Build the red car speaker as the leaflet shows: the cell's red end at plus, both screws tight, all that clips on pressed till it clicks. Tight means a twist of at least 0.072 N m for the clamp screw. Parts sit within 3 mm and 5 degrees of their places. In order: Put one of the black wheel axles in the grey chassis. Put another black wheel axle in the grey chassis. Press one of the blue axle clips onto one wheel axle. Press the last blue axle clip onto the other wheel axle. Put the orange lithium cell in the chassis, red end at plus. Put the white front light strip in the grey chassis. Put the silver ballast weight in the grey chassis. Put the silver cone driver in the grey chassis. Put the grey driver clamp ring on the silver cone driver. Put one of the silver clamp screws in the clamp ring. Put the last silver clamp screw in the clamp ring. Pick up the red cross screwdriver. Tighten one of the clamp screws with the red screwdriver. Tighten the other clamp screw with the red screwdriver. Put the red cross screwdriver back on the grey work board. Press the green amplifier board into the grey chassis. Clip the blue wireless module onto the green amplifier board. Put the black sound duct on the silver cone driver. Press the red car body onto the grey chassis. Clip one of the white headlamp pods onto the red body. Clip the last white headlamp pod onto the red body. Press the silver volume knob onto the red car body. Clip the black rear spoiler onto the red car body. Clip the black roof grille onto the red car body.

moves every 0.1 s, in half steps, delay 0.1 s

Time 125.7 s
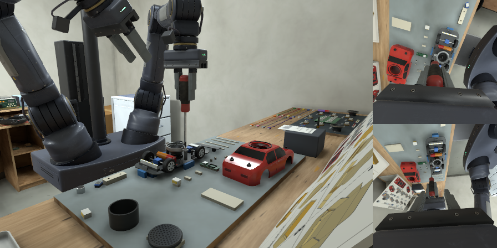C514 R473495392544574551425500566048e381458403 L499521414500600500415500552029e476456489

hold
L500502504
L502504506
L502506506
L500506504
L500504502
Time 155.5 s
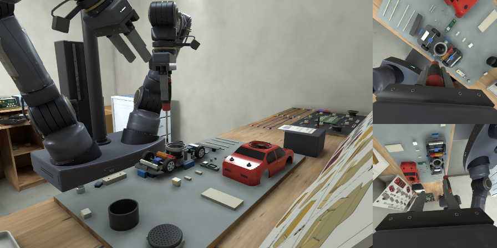C514 R473495392544574550425500566048e381458403 L484523427500600501477501403029e491458505

L502502498498604502500
L502502500498566502500
L500502500
hold
L498502500498500500500
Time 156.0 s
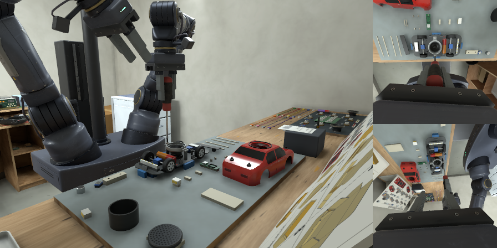C514 R473495392544574551425500566048e381458403 L485523427500600501426501432029e495460504

hold
hold
L498500500498492500500
L498496502498486500500
L500490502498484500500
L498486502498480500500
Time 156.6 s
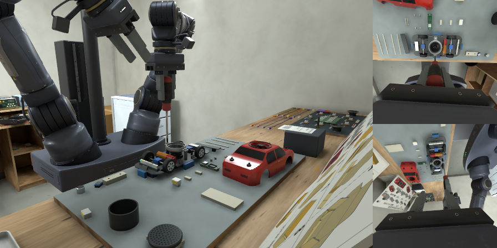C514 R473495392544574551425500566048e381458403 L485523427500600501430501428029e494459504

L498490502498444500500
L498496504500404500500
L498498504500384500500
L498498502500380500500
L498498502500380500500
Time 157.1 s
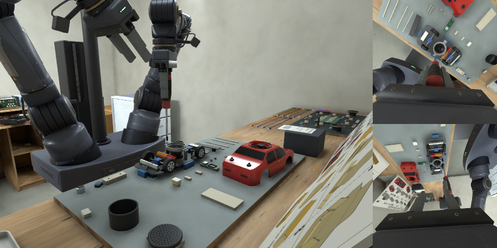C514 R473495392544574551425500566048e381458403 L484521427500600500497500400029e491458505

L498498502500384500500
L498498502500380500500
L498498500500378500500
L498498500500380500500
L498500500500382500500
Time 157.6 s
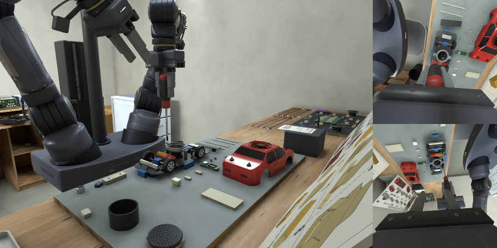C514 R473495392544574551425500566048e381458403 L484521427500600500588500453029e486456505

L498500500500382500500
L498498502500380500500
L498498502500380500500
L500498502500380500500
L500498500500382500500
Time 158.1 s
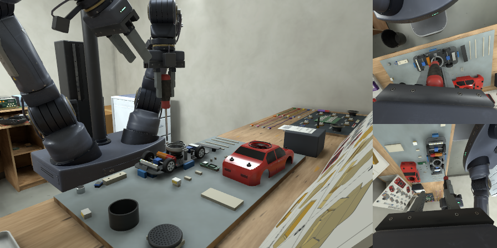C514 R473495392544574551425500566048e381458403 L484521427500600500582500558029e482454505

L500498500498380500500
L500498502498380500500
L500498502500380500500
L500498502500380500500
L502500502500380500500
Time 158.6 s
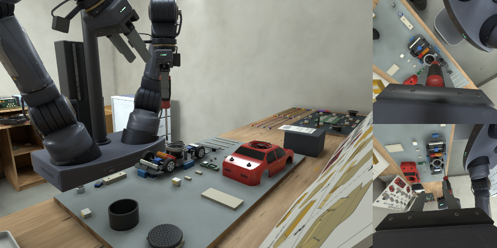C514 R473495392544574551425500566048e381458403 L484521427500600500484500599029e478453504

L502500502500382500500
L500498502500390500500
L500498502500432498500
hold
L498498504500496500500
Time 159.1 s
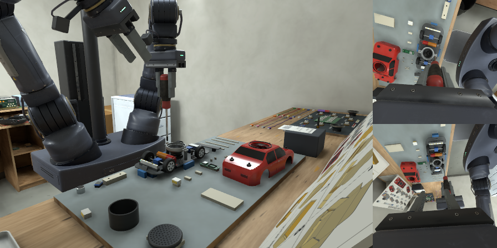C514 R473495392544574551425500566048e381458403 L484521426500600500415500552029e474453504

hold
hold
hold
L498502502
L498504504
L498506504
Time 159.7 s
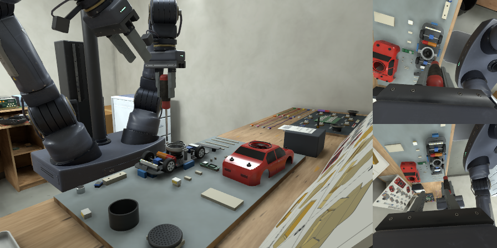C514 R473495392544574551425500566048e381458403 L484522427500600500415500552029e474453504

L500508504
L500506504
L500504504498508500500
L498504502500546500500
L498506502500588500500
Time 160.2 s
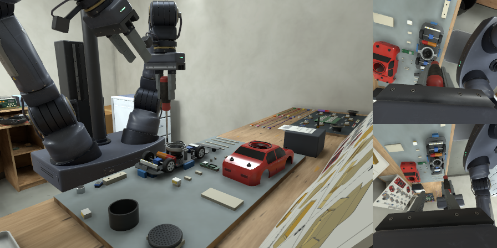C514 R473495392544574550425500566048e381458403 L484523427501600500418501558029e474452504

L498504502500606500500
L498502502500614502500
L498502502500612502500
L496502502500614500500
L496504504500612500500
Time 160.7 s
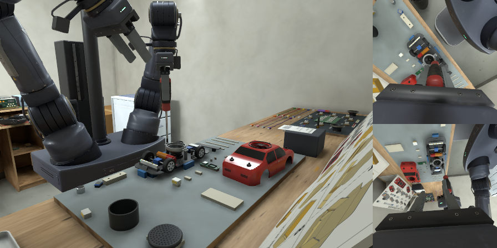C514 R473495392544574551425500566048e381458403 L484523427500600500503500600029e478453505

L496504504500612500500
L498504504500614502500
L498504502502612502500
L498504502502614500500
L498504504500612500500
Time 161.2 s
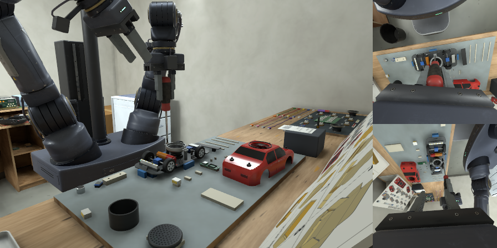C514 R473495392544574550425500566048e381458403 L484523427500600500587500549029e482454505

L500504504500614502500
L500504504500614502500
L500504504500614500500
L500502504500612500500
L500504504500614500500
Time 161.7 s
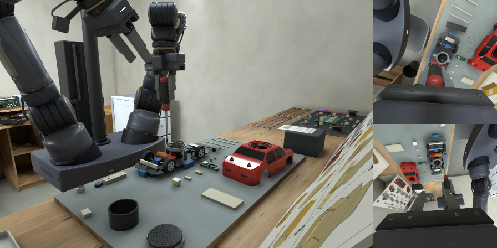C514 R473495392544574551425500566048e381458403 L484523428500600500586500449029e486456506

L500504504500612500500
L500504502500614500500
L500504502500614500500
L500504502500614500500
L500504502500612500500
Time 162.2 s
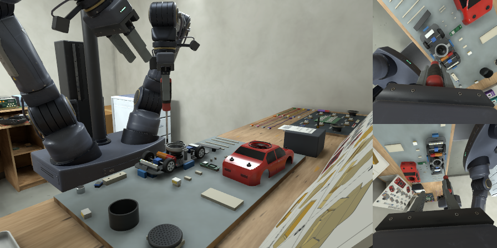C514 R473495392544574550425500566048e381458403 L484523428500600500499500400029e490457506

L500504502500612500500
L500504500500608500500
L500504502500568500500
hold
hold
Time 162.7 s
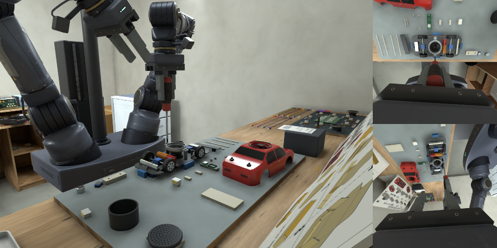C514 R473495392544574550425500566048e381458403 L485523427500600500427500432029e495459505

hold
L500500502500494500500
L500496502500488500500
L498492502500486500500
L498486502500480500500
L498490504500444500500
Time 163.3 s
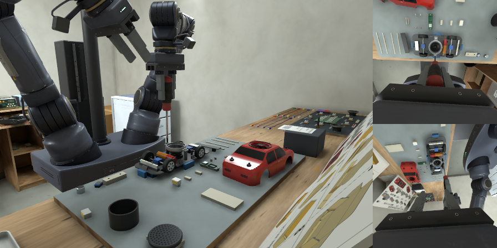C514 R473495392544574551425499566048e381458403 L485523427500600500432500427029e494459505

L500494504500404500500
L498498504500386500500
L498498502500384500500
L498498502500380500500
L496498502500382500500
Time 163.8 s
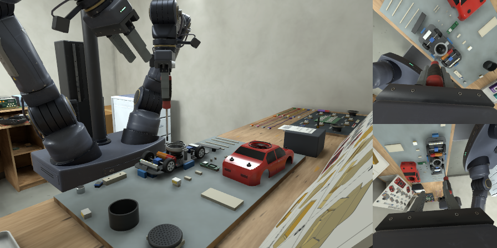C514 R473495392544574551425500566048e381458403 L484521428500600500508500400029e490457506

L498498502500382500500
L498498502500380500500
L498498502500380500500
L498498500500382500500
L498498500500380500500
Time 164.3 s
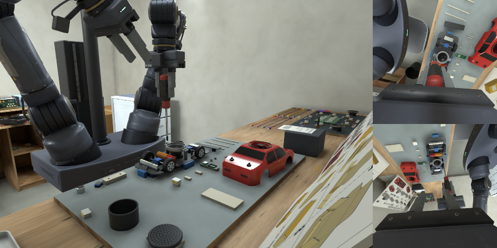C514 R473495392544574551425500566048e381458403 L484521428500600500593500462029e486455506

L498498500500382500500
L498498500500380500500
L498500500500382500500
L500500502500382500500
L500498502498382500500
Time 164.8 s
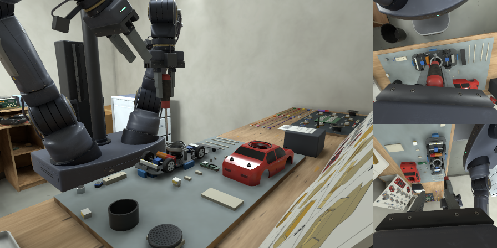C514 R473495392544574551425500566048e381458403 L484521427500600500575500566029e481454505

L500498502498378500500
L500498502500380500500
L500498500500380500500
L500498500500378500500
L500498502500382500500
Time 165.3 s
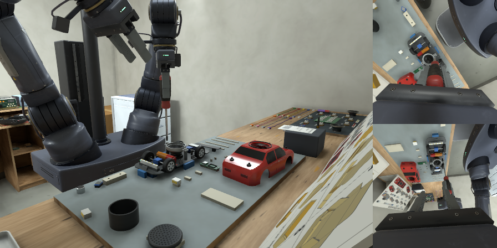C514 R473495392544574551425500566048e381458403 L484521427500600500474500596029e477453505

L500498504498388500500
L500498504498428500500
hold
L500498502500496500500
hold
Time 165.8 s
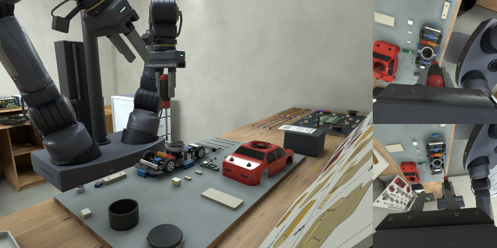C514 R473495392544574551425500566048e381458403 L484521427500600499415500552029e475452505

hold
hold
L500502502
L500506500
L500508500
L498508502
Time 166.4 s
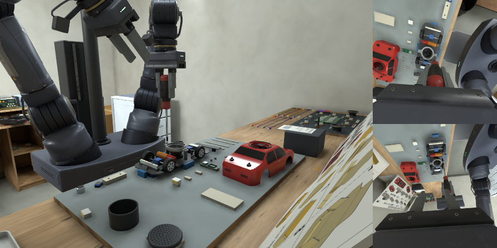C514 R473495392544574551425500566048e381458403 L484522427500600500415500552029e475453504

L498508502
L498506500500508500500
L498506500500546500500
L498506500500588500500
L498506502500608502500
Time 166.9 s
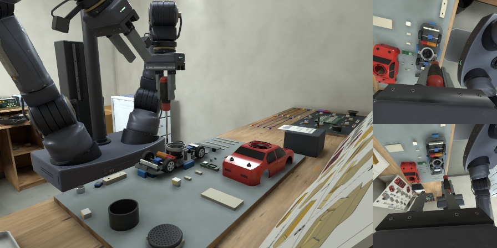C514 R473495392544574551425500566048e381458403 L484523427501600500423500563029e475453504

L498504502500610502500
L498504504500614500500
L498506504500612500500
L498506504500612502500
L500506504500614500500
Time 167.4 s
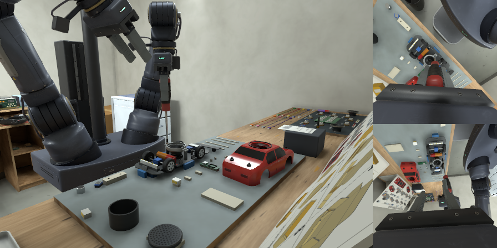C514 R473495392544574551425500566048e381458403 L484523427501600500513500599029e479454505

L498506504500612500500
L498506504500612500500
L500506504500612500500
L500506504500614500500
L500506504500614500500
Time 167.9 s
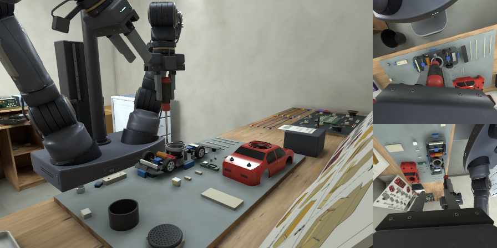C514 R473495392544574551425500566048e381458403 L484523427500600500592500539029e483455505

L500504504500612500500
L500504504500614500500
L500504504500612500500
L502504502500612500500
L502504502500614500500
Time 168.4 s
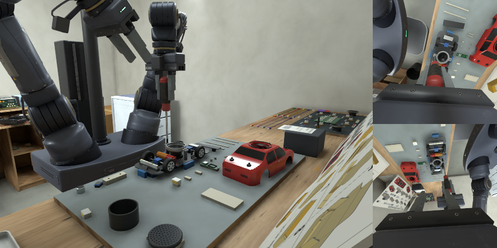C514 R473495392544574550425500566048e381458403 L484523428500600500580500440029e487456506

L500504502500614500500
L500506502500612498500
L500506502500612500500
L502506502500610500500
L502506502500612500500
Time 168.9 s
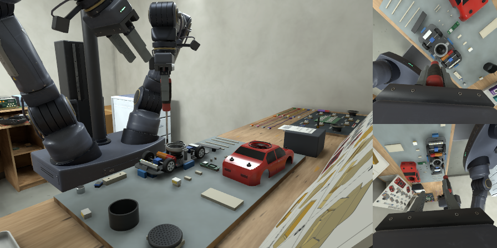C514 R473495392544574550425500566048e381458403 L484523427500600500489500401029e492458505

L500506502500606500500
L500506502500566500500
L500506502500524500500
hold
hold
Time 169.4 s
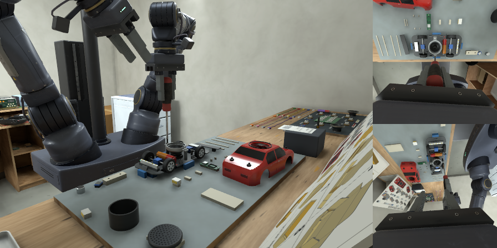C514 R473495392544574550425500566048e381458403 L485523427500600500427500432029e495460505

L500502502500494500500
L500498502500488500500
L500492502500486500500
L498488502498480500500
L498490502498444500500
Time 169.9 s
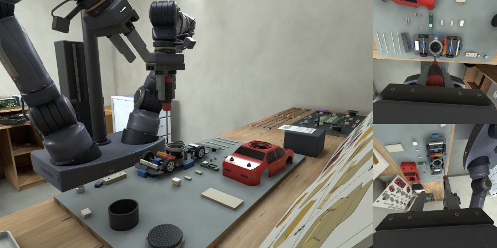C514 R473495392544574551425500566048e381458403 L485522427500600500433500426029e495460505

L498494504500404500500
L498498502500386500500
L498498502500384500500
L498498504500380500500
L498498502500380500500
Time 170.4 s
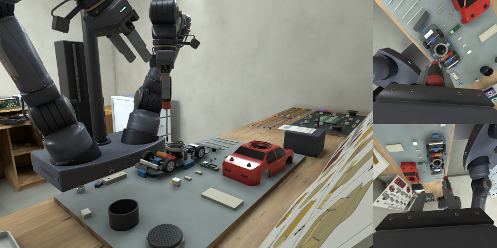C514 R473495392544574551425500566048e381458403 L484522427500600500518500402029e491457506

L496498502500380500500
L498498500500384500500
L498498500500380500500
L498498502500380500500
L498498502500380500500
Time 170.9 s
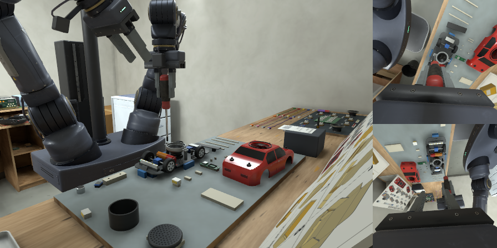C514 R473495392544574551425500566048e381458403 L484521427500600500596500473029e486456505

L498500502500382500500
L500500500500380500500
L500498500500382500500
L500498500500380500500
L500498502498380500500
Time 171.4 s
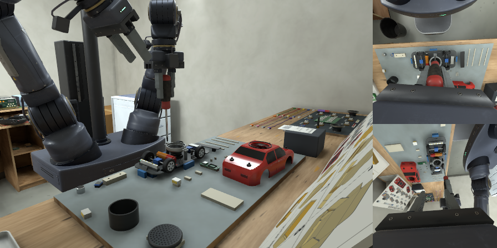C514 R473495392544574551425500566048e381458403 L484521427500600500567500574029e482454505

L500498502498382500500
L500498502500382500500
L500498502500382500500
L500498502500382500500
L502498502500380500500
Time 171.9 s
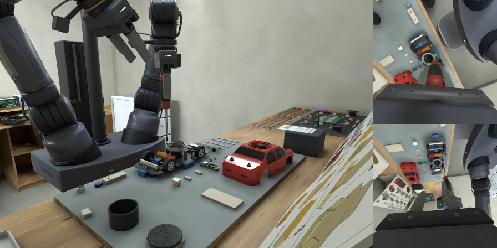C514 R473495392544574551425500566048e381458403 L484521427500600500463500593029e478453504

L500500502500390500500
L500500502498430500500
L498498504500476498500
hold
L500498502500500500500
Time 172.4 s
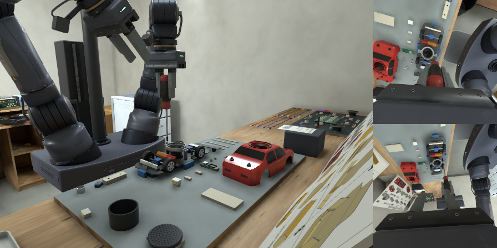C514 R473495392544574551425500566048e381458403 L484521427500600500415500552029e475453504

hold
hold
L498502502
L498504502
L498506500
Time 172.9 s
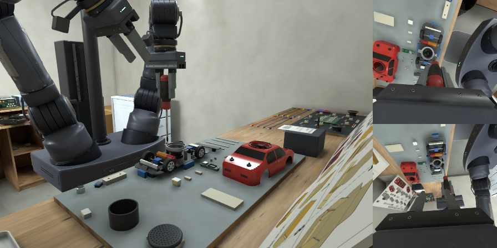C514 R473495392544574551425500566048e381458403 L484522427500600500415500552029e475453504

L498508500
L498508502
L498506500498506500500
L500506500498546500500
L500506500498588502500
